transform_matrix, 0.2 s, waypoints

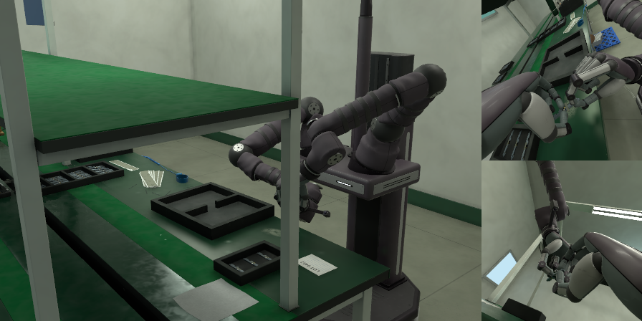R 541 218 92, 84 54 0, 1 0 100, 0, tips 16 32 121, 18 47 123, 7 38 65, -9 36 57, -23 36 52. L 560 227 77, -3 -7 -100, -45 89 -5, 0, tips 17 -30 122, 17 -50 123, 7 -36 70, -9 -34 62, -22 -34 55. Camera 1544 1262 671, -58 -76 -29, -79 61 -2
right matrix: -0.541 0.006 0.841 0.541 0.841 -0.002 0.541 0.218 0.005 1.000 -0.004 0.092; gripper: 0.000; thumb: 0.016 0.032 0.121; index: 0.018 0.047 0.123; middle: 0.007 0.038 0.065; ring: -0.009 0.036 0.057; little: -0.023 0.036 0.052
left matrix: -0.891 -0.452 -0.026 0.560 -0.450 0.891 -0.065 0.227 0.052 -0.047 -0.998 0.077; gripper: 0.000; thumb: 0.017 -0.030 0.122; index: 0.017 -0.050 0.123; middle: 0.007 -0.036 0.070; ring: -0.009 -0.034 0.062; little: -0.022 -0.034 0.055

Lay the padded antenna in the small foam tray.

right matrix: -0.541 0.005 0.841 0.541 0.841 -0.001 0.541 0.218 0.004 1.000 -0.004 0.092; thumb: 0.016 0.029 0.122; index: 0.017 0.050 0.123; ring: -0.009 0.035 0.058; little: -0.023 0.035 0.052
left matrix: -0.891 -0.453 -0.026 0.560 -0.450 0.891 -0.066 0.227 0.053 -0.047 -0.998 0.077; gripper: 0.001; thumb: 0.017 -0.032 0.121; index: 0.017 -0.047 0.121; middle: 0.007 -0.036 0.071; ring: -0.009 -0.033 0.062
